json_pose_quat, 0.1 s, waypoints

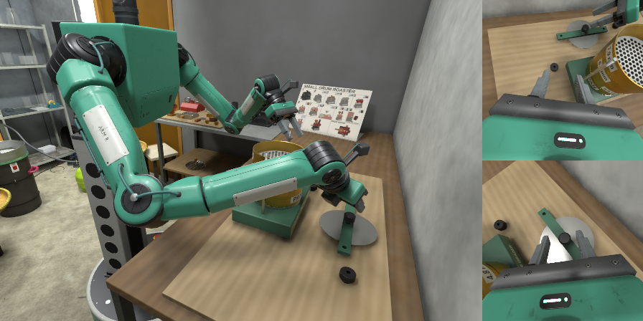R 777 -206 105, 47 51 -71, 73 -68 -1, 50. L 618 36 198, 56 -43 -71, -60 -80 0, 48. Base. Camera 610 -815 467, -19 89 -41, 98 22 3
{"right": {"position": [0.777, -0.206, 0.105], "rotation": [0.153, -0.850, -0.368, -0.345], "gripper": 0.050}, "left": {"position": [0.618, 0.036, 0.198], "rotation": [0.122, 0.877, -0.292, 0.361], "gripper": 0.048}, "base": [0.000, 0.000, 0.000]}

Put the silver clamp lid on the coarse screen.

{"right": {"rotation": [0.153, -0.850, -0.367, -0.345]}, "left": {"position": [0.653, 0.064, 0.172], "rotation": [0.120, 0.878, -0.288, 0.364]}, "base": [0.001, 0.001, 0.000]}
